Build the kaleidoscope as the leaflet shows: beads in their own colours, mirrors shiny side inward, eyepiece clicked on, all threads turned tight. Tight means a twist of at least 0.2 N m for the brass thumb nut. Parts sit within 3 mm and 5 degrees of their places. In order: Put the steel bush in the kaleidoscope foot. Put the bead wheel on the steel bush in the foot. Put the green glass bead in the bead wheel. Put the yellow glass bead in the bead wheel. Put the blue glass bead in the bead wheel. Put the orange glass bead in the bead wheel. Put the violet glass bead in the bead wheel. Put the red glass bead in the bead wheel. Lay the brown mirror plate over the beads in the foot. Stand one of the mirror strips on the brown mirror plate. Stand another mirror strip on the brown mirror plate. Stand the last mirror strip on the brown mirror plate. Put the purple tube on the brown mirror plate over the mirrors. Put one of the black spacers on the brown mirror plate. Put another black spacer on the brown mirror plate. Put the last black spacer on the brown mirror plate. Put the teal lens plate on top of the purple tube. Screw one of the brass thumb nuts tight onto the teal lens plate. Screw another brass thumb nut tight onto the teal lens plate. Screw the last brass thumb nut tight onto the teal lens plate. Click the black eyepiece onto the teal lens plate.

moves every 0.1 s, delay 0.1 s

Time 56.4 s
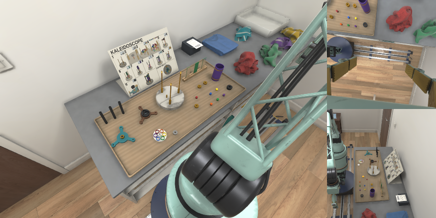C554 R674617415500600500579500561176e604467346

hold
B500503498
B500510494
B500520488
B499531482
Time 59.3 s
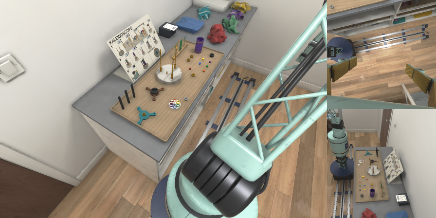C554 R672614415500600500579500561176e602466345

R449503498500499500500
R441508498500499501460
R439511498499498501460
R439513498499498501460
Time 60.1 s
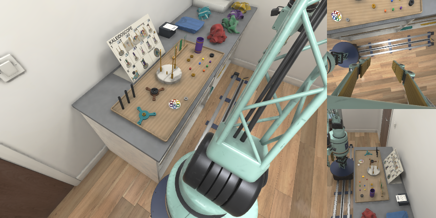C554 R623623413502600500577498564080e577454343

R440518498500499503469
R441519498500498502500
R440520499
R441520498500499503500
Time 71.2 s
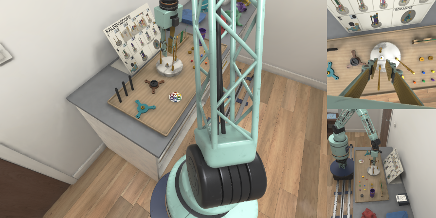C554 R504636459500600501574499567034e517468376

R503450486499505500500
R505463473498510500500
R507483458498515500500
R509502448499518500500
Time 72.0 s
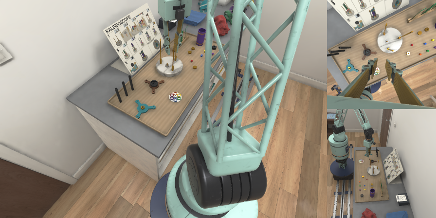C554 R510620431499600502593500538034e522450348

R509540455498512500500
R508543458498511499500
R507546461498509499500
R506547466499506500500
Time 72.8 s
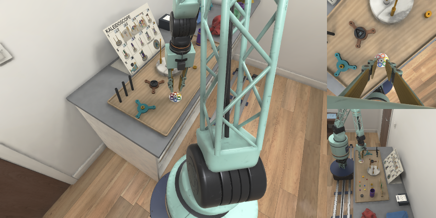C554 R516657399500600501599500513034e521459365

R500509500
R500504500
hold
hold
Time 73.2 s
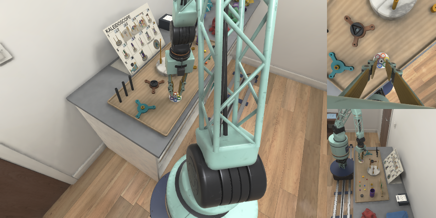C554 R516663399500600500599500513034e520463370

hold
R499505500
R499511500
R499512501
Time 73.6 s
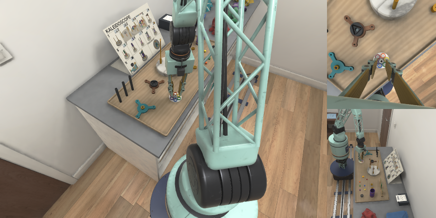C554 R516663399500600500599500513034e519464371

R500509500
R500506500
R500504500
hold
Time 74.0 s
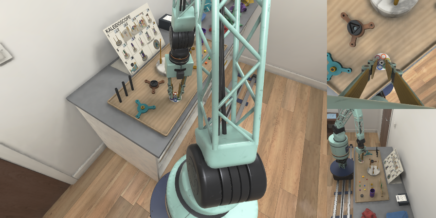C554 R516668399500600500599500513034e519467376

R500500500500500500490
R500500500500500500476
hold
hold
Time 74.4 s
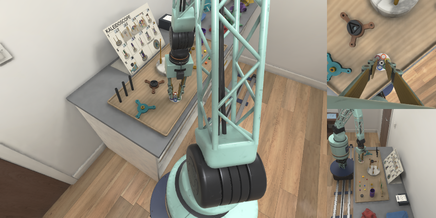C554 R516668399500600500599500513030e519468376

hold
hold
hold
hold
R500492500
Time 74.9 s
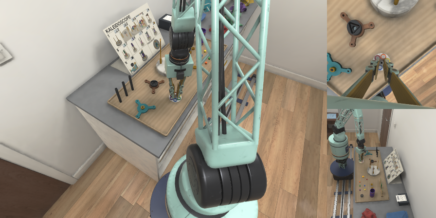C554 R516668399500600500599500513016e519468376

R500482501
R499467505500505500500
R498456511500512500500
R497449520499521500500
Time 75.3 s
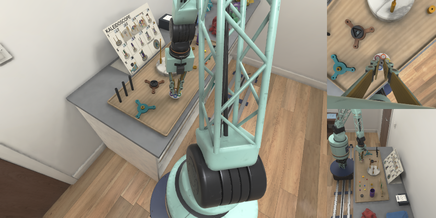C554 R515658400500600501600500508016e520462368

R495450529499529500500
R493453535499535500500
R493456537500537500500
R493461538500537500500
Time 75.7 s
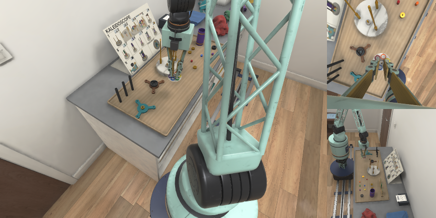C554 R513636413500600500593500463016e522452352

R493464538500536501500
R492467540501537501500
R492469540501537500500
R492472542501537500500
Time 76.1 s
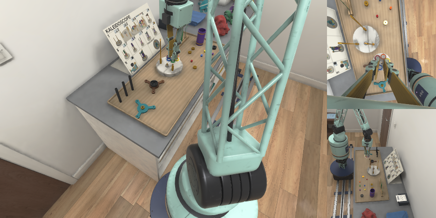C554 R510620429500600499560500420016e522450349

R492474544500536500500
R491478547501535500500
R491485548501532500500
R492501541501522500500
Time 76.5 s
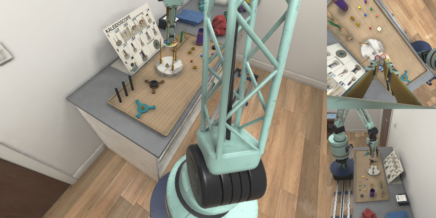C554 R506609448500600499511499401016e521453354

R494518531502511500500
R496537518
R499550507
R500559502
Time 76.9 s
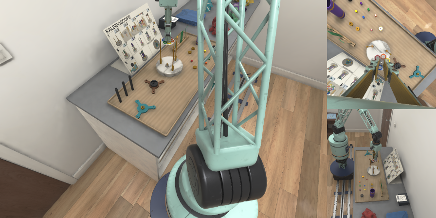C554 R504619459500600498495498400016e519461367

R500561500
R500556500
R500548499
R500534499
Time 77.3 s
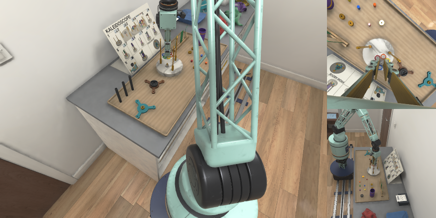C554 R504644459500600499495499400016e517471380

R500523500
R500512500
R500506500
hold
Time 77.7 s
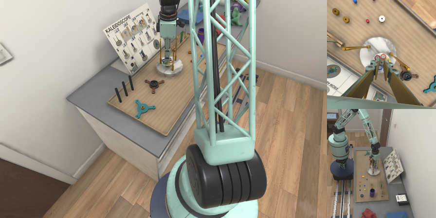C554 R504652459500600500495500400016e516476385

hold
hold
R500503500
R500505500500501500500
R500507500
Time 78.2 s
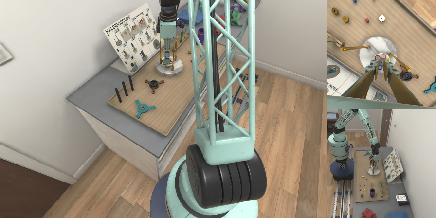C554 R504654459500600500495500400016e516476386

R500507500
R500509500
R500509500
R500507500
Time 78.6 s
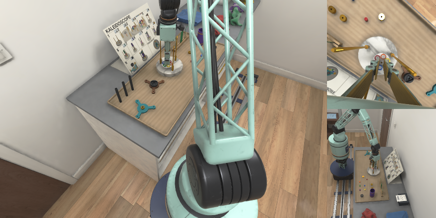C554 R504657459500600500495500400016e515478388

R500504500
hold
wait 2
R500500500500500500510
R500500500500500500508
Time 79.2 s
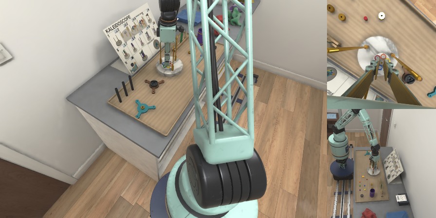C554 R504659459500600500495500400016e515479389

hold
hold
hold
hold
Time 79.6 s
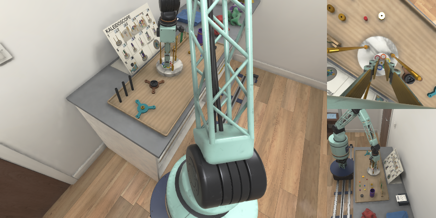C554 R504659459500600500495500400024e515479389

R500492500
R500480500
R500462499
R500449499
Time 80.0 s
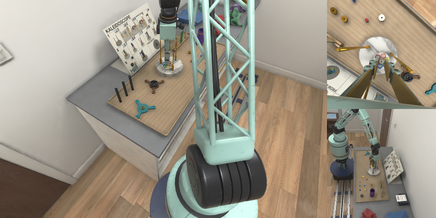C554 R504653459500600501495501400024e515477387

R500440500
R500438501
R500441500
R500448500
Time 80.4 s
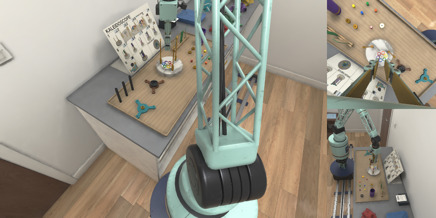C554 R504627459500600501495501400024e518465373

R500462500
R500476500498500500500
R500487501
R500494501
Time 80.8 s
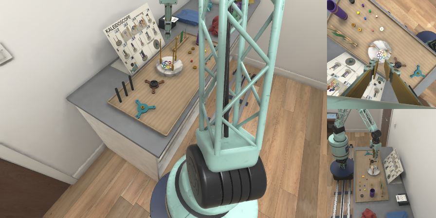C554 R504612459500600501495501400024e519459364

hold
hold
hold
hold
B501498495
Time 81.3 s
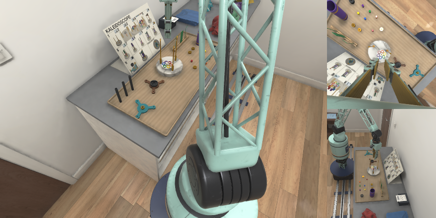C554 R504611459500600500495500400024e519459364

B503492481
R500500500 B506485463
B508480451
B508480450
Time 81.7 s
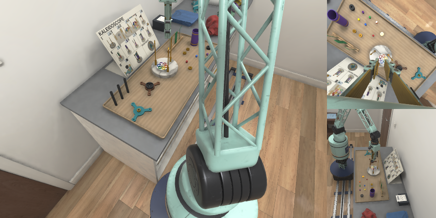C554 R504611459501600500495500400024e519459363

B508485460
B505493478
hold
hold
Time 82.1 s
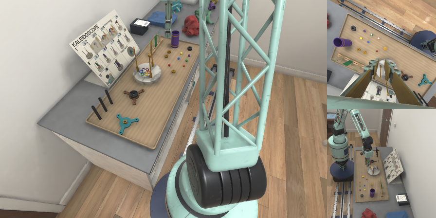C554 R504611459499600499494499400024e520459363

hold
hold
hold
R502497501500499500500
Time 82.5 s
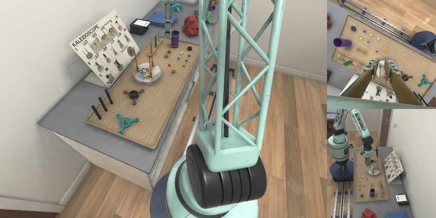C554 R504611459500600500495500400024e519459364

R505497503500497500505
R513508508500492500500
R521524514500487500500
R530538520500484500500
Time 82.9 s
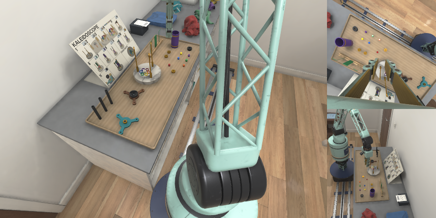C554 R507611461500600500501500400029e520459365

R534545522500482500500
R534549522501482500500
R534551522502483500500
R533551521502485499500
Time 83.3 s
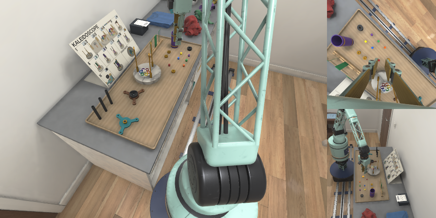C554 R520630470499600498526499404029e526470380

R531552520502487499500
R526549518502491499500
R521543513502495499500
R513533508
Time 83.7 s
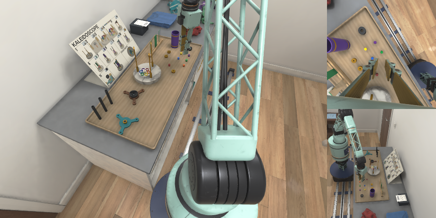C554 R533652478499600498545499410029e533484395

R506522504
R501511501
R500505500502500499500
hold
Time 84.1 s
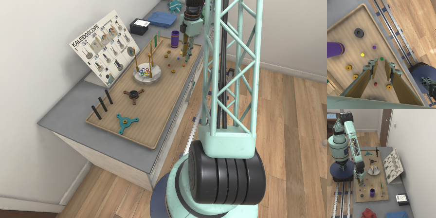C554 R537662480499600499546499411029e535491401

hold
hold
R500506500
R500512499
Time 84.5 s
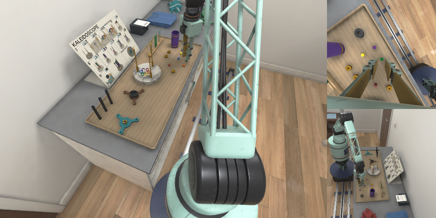C554 R537663480500600500546500411029e535491401

R500514500
R500511500
R500507500
hold
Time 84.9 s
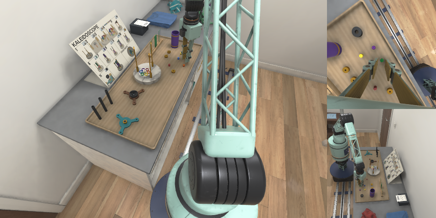C554 R537668480500600500546500411029e535494403

hold
R500500500501500500481
hold
R500500500500500500500
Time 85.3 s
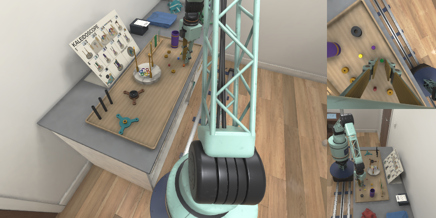C554 R537669480500600500546500411028e535494404

hold
hold
hold
R500492500
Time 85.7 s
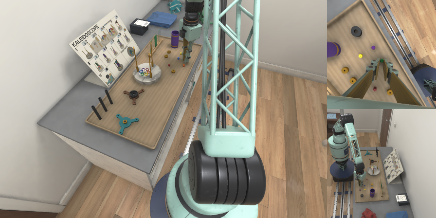C554 R537669480500600500546500411014e535494404

R500483500
R500473500
R498469499
R490467493499497500500
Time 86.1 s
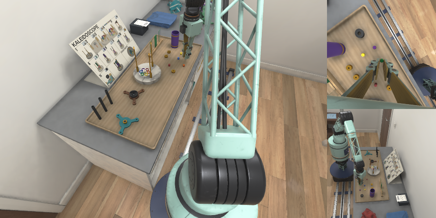C554 R537660480500600501546501411014e535490400

R481467488499495500500
R470466481499493499500
R462463476499490500500
R457462473499489500500
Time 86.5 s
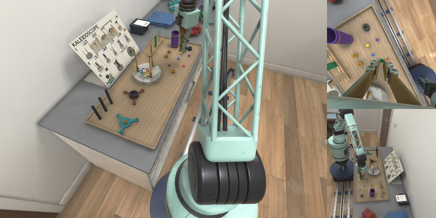C554 R527645474501600502554501416014e530479390

R457464472498489500500
R455467472497489501500
R454469471497489501500
R453471470498490501500
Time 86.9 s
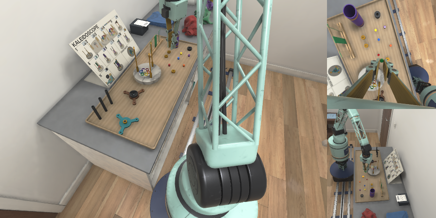C554 R508630462501600502567501426014e520467375

R452473469498490501500
R451476469498489502500
R449482468498489502500
R448490468498491501500
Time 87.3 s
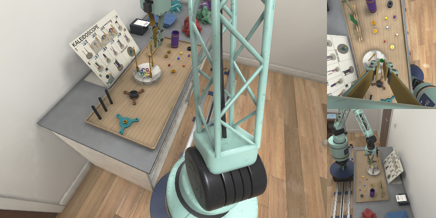C554 R487619448501600502578501437014e511458361

R449501468498492501500
R457520473498495502500
R469538481498497502500
R483552490
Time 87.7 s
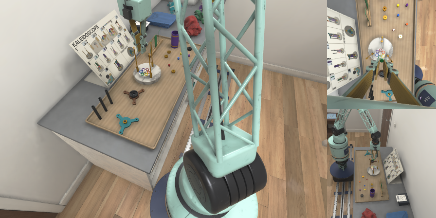C554 R467622436502600502584499445014e501456355

R493557496
R499555500
R500549501
R501535500
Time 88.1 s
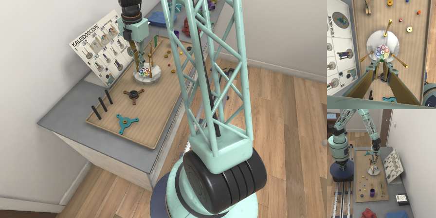C554 R464646434501600499584499446014e493466367

R501523500
R501512500
R500506500
hold
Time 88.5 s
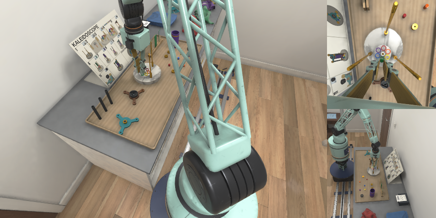C554 R464654434500600500584500446014e491472373

hold
hold
R501503500
R501506501500501500500
R500508501
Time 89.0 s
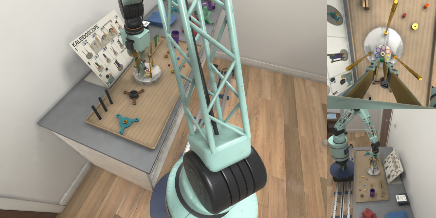C554 R464655434500600500584500446014e490472374

R500507500
R500505500
R500503500
R500502500
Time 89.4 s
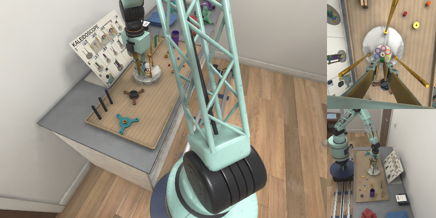C554 R464658434500600500584500445014e490474376

hold
hold
R500500500500500500510
R500500500500500500505
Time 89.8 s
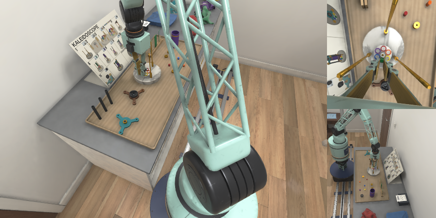C554 R464658434500600500584500445014e490474376

hold
hold
hold
hold
R500493500
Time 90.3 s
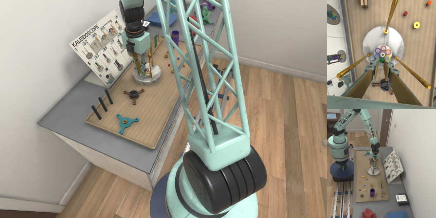C554 R464658434500600500584500445019e490474376

R500483499
R500466499
R500454500
R500444500
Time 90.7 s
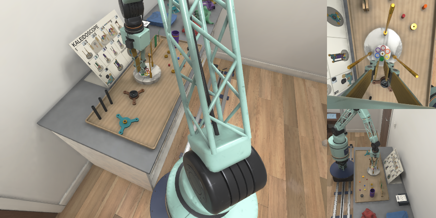C554 R464651434500600501584501445019e492470371

R500442501
R502447502
R506456506499502500510
R517466518499507500500
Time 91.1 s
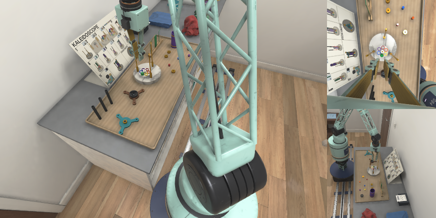C554 R465627434500600501584501445019e498458357

R529475530499512499500
R538486539499516500500
R542495543499518500500
R545502544500518499500
